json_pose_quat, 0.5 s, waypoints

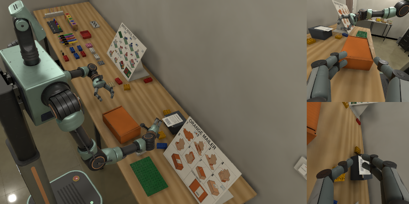R 597 -208 881, 72 59 -37, 51 -10 85, 20, tips 0 -21 144, 12 17 146, -12 17 145. L 471 149 895, -6 -95 -31, -100 3 9, 64, tips 0 48 146, 12 -33 147, -12 -34 147. Base. Camera -187 -1046 2158, 48 54 -69, 78 -62 6
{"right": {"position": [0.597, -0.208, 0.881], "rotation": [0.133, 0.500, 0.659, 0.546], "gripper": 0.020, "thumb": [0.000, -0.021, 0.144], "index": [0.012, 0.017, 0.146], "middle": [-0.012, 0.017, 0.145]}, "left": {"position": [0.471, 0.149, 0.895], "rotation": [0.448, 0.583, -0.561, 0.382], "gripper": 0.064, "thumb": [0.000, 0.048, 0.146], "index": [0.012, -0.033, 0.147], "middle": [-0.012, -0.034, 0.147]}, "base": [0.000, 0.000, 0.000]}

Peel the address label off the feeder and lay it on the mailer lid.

{"right": {"position": [0.598, -0.209, 0.880], "rotation": [0.131, 0.501, 0.660, 0.545], "gripper": 0.023, "thumb": [0.000, -0.020, 0.146], "index": [0.012, 0.019, 0.147], "middle": [-0.012, 0.020, 0.146]}, "left": {"position": [0.473, 0.148, 0.894], "rotation": [0.448, 0.583, -0.560, 0.381], "gripper": 0.033, "thumb": [0.000, 0.026, 0.146], "index": [0.012, -0.023, 0.147], "middle": [-0.012, -0.023, 0.147]}, "base": [0.008, -0.003, 0.021]}
